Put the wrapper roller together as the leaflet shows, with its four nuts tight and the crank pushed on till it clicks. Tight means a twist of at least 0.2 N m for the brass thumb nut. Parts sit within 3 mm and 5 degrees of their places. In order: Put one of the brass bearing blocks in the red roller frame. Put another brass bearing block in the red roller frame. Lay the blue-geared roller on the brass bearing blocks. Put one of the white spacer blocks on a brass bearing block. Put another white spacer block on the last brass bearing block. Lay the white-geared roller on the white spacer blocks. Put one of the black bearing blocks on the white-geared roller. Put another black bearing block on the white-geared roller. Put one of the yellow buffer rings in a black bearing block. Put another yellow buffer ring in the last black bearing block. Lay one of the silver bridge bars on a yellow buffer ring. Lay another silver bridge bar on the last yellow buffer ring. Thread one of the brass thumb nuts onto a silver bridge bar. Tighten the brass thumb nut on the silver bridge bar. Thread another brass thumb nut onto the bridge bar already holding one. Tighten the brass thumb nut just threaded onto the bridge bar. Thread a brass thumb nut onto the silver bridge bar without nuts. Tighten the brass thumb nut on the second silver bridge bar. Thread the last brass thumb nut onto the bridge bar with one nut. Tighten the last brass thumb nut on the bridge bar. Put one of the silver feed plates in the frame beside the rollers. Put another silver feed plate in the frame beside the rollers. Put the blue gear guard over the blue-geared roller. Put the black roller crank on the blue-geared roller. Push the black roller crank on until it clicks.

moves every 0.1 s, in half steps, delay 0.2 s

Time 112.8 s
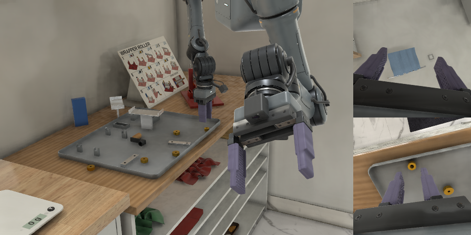C520 R520650637500600500450500413035e512531699 L529574379489554416581456461094e574588494

R507538497
R503534496
R500524498
R500512500
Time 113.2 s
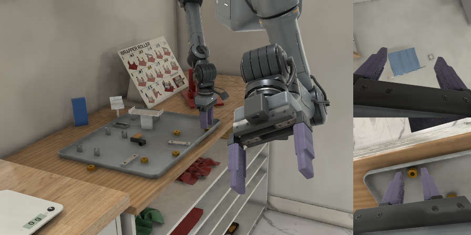C520 R521658636500600500450501413035e510537696 L529574379489554416581456461094e574588494

hold
hold
R500500500500500500465
hold
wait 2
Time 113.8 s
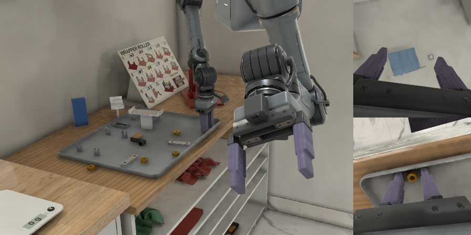C520 R521659636500600500450501413035e509538696 L528574379489554416581456461094e574588494

hold
hold
hold
hold
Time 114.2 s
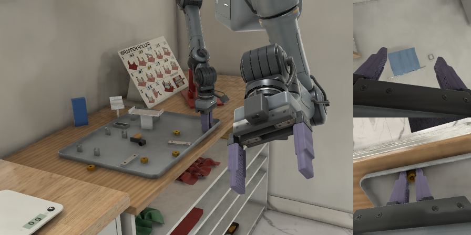C520 R521659636500600500450501413018e509538696 L528574379489554416581456461094e574588494

R500486500
R500470502
R498454508
R497444516500498500500
R499448536500494500500
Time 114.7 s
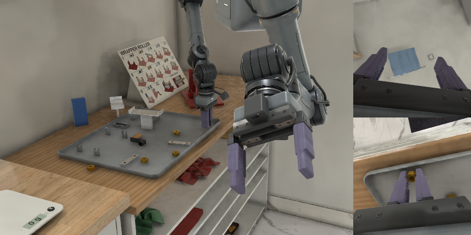C520 R521652637500600500450500413018e512533698 L528574379489554416581456461094e574588494

R500456561500490500500
R497460583500486500500
R495460595500484500500
R496458599500484500500
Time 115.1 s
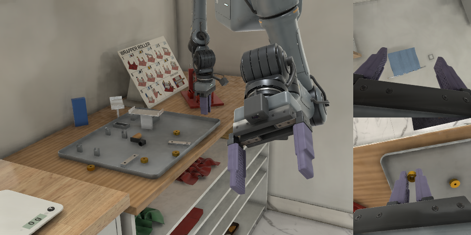C520 R521643649500600500457501410018e523517704 L528574379489554416581456461094e573588494

R497458602500484500500e579412502
R496458601500484500500
R496458601500484500500
R496458601500484500500
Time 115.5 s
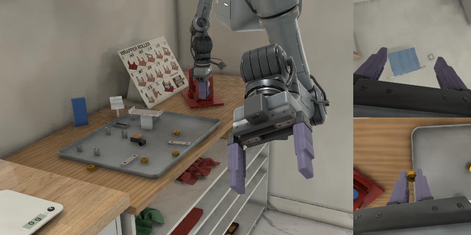C520 R520632674500600500470500405018e540498705 L529574379489554416581456461094e574588494

R497458602500484500500
R496458601500484500500e538458483
R496460601500484500500
R495464603500484500500
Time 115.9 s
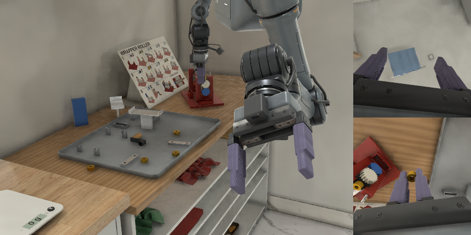C520 R519624694500600500480500402018e550486701 L528574379489554416581456461094e574588494

R495468605500484500500
R494480607500484500500
R496492607502482500500
R496498607502482500500
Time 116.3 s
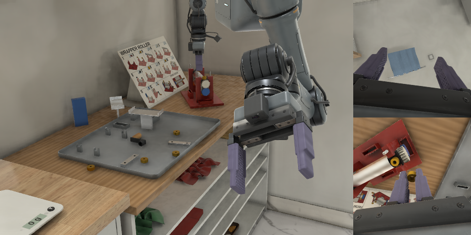C520 R518617718500600499493499400018e551482700 L528574379489554416581456461094e574588494

R496500609500482500500
R494500609500482500500
R494500607502484500500
R496502597502484500500
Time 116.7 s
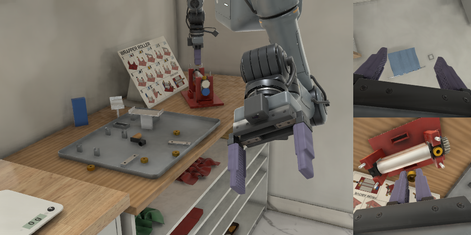C520 R517616742500600499507499400018e544487703 L528574379489554416581456461094e574588494

R497506583502486498500
R498522559502492498500
R499536535502494500500
R499538514
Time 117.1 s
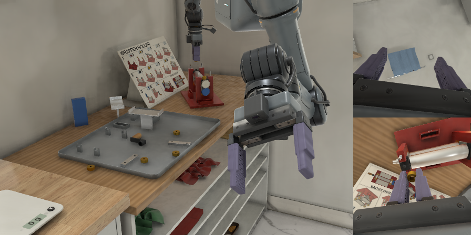C520 R516620761500600500518500402018e536497705 L528574379489554416581456461094e574588494

R499532504500500500500
R500518502
hold
hold
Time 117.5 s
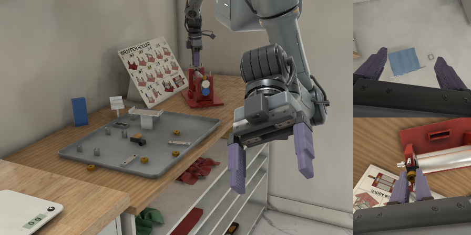C520 R516625762500600500519499402018e532503706 L528574379489554416581456461094e574588494

hold
R500504498
R502510498
R502512498
R500514500
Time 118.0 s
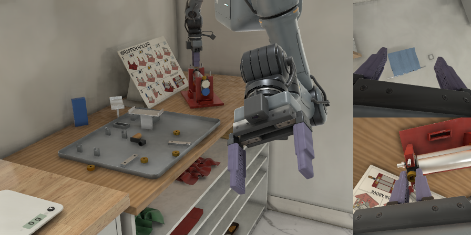C520 R516626762500600500518500402018e532504706 L528574379489554416581456461094e574588494

R498514500
R500512500
R502508500
hold
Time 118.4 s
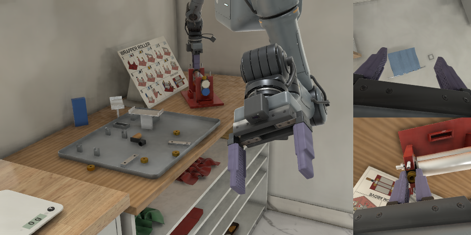C520 R516629762500600500518500402018e531506706 L528574379489554416581456461094e574588494

hold
hold
R500500500500500500515
R500500500500500500509
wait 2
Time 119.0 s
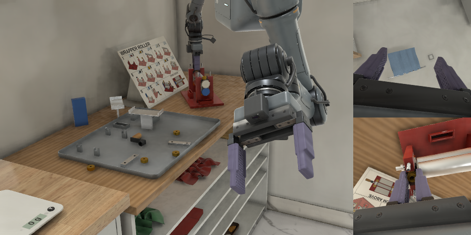C520 R516630762500600500518500402019e531506706 L528574379489554416581456461094e574588494

hold
hold
hold
hold
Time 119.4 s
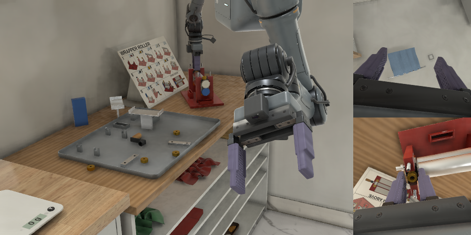C520 R516630762500600500518500402027e531506706 L528574379489554416581456461094e574588494

R500488500
R498472500
R498456498
R497450493
R492462478500498500500
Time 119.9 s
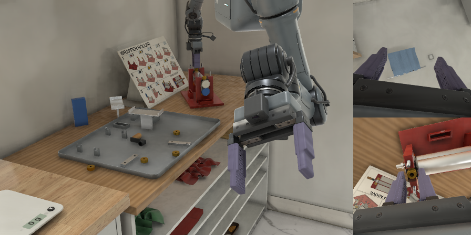C520 R516624762500600500518500402027e533502705 L528574379489554416581456461094e574588494

R487480456500494500500
R479498432500490500500
R472508417500488500505e521478496
R466512407500488500500
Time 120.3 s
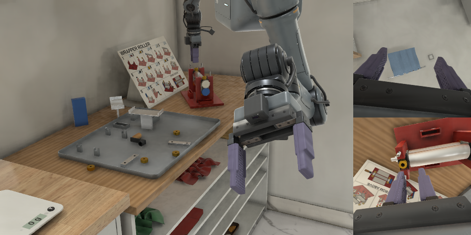C520 R512619750500600501524500403027e538493704 L529574379489554416581456461094e574588494

R467514403498488500500
R467514401498486500500
R467512401500486500500
R467512401500486500500
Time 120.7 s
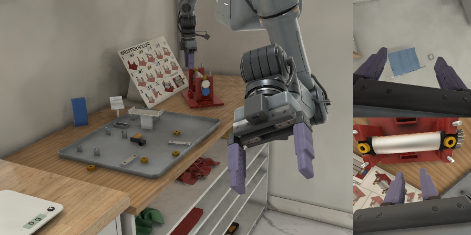C520 R506622731500600500532500405032e540490704 L528574379489554416581456461094e574588494

R467514401498486500500
R465514401498486502500
R467512401500488500500
R467512403500488500500
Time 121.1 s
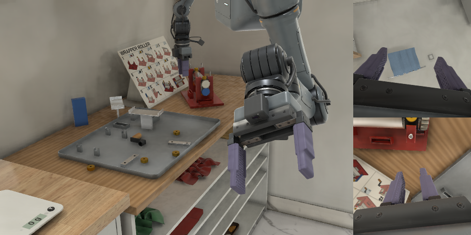C520 R498624709500600500543500409032e538491704 L528574379489554416581456461094e574588494

R465514401498486500500
R467514401500486500500
R465512401500486500500
R465512403500486500500
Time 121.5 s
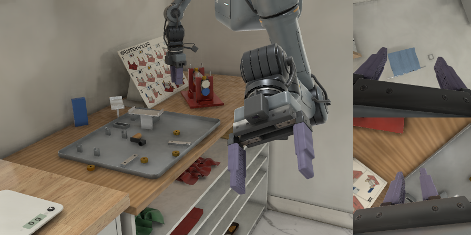C520 R490628684500600500553500415032e533498705 L529574379489554416581456461094e574588494

R467512401500486500500
R467514401500488500500
R465514401498488500500
R465512401500486500500
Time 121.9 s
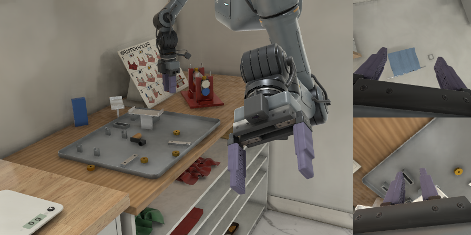C520 R482631662500600500561500421032e522511705 L529574379489554416581456461094e574588494

R467512403500486500500
R467514401500486500500e428570465
R467514401500486500500e421566455
R465514403500486500500
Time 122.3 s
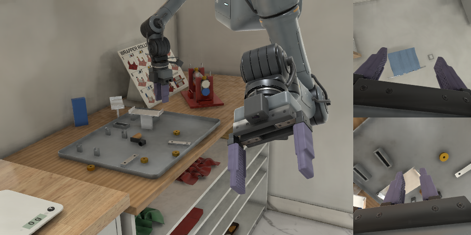C520 R476633643500600500568500427032e508527699 L529574379489554416581456461094e574588494

R467518403500488500500
R467522401500488500500
R469524404500486500500
R467524403500486500500
